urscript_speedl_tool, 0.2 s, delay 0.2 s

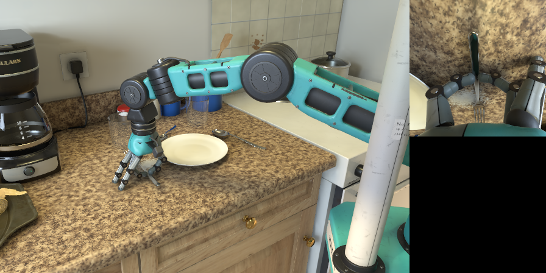R -145 478 787, 0 100 -1, -83 0 -56, 3, tips 0 -11 108, 19 78 115, 0 6 109, -19 78 115. Camera 482, 0 42 91, 100 0 0

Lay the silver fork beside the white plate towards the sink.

speedl(in_tool([0.000, 0.000, 0.000, 0.00, 0.00, 0.00]), a=5)
rq_move(235)
set_thumb([0.000, -0.014, 0.001])
set_index([0.000, 0.000, 0.000])
set_middle([0.000, 0.012, 0.000])
set_ring([0.000, 0.000, 0.000])
